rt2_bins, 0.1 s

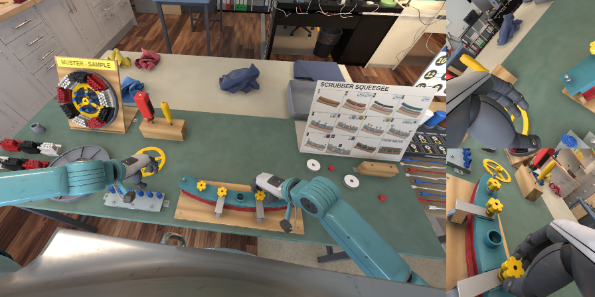R 337 -84 99, 3 3 -100, 69 72 4, 20, tips 16 28 124, 24 65 126, 6 61 125. L 333 292 128, 0 0 -100, -98 18 0, 39, tips 15 -20 125, 24 -74 125, 6 -73 125. Base. Camera 96 10 681, 57 8 -82, 14 -99 0

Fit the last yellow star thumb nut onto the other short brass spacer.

0 128 127 128 128 128 128 242 128 128 128 128 128 128 128 128 128 128 128 128 128 128 128 153 128 128 128 128 128 128 128 128 128 128 128 128
